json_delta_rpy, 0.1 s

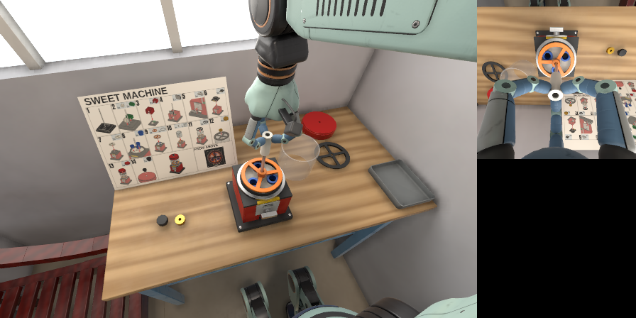R 348 44 286, 0 0 -100, 53 85 0, 16, tips 0 -18 132, 14 8 132, -14 7 132. Base. Camera 63 189 619, 59 -17 -79, -28 -96 0

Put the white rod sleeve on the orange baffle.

{"arm": {"position": {"x": 0.1, "y": 0.0, "z": -0.4}, "grip": 0.01}}
